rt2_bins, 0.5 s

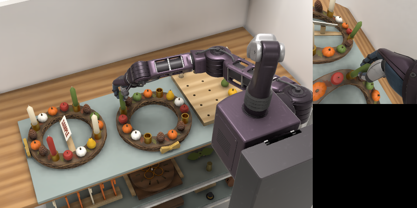R 533 222 995, 1 0 -100, 91 42 1, 14, tips 13 25 104, 20 52 105, 6 52 105, -9 36 47, -18 35 43. Base. Camera -514 516 2074, 64 -27 -72, -40 -92 -1

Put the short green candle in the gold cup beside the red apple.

0 128 128 128 128 128 128 175 127 113 131 129 139 129 128 139 130 128 128 128 128 128 128 128 128 128
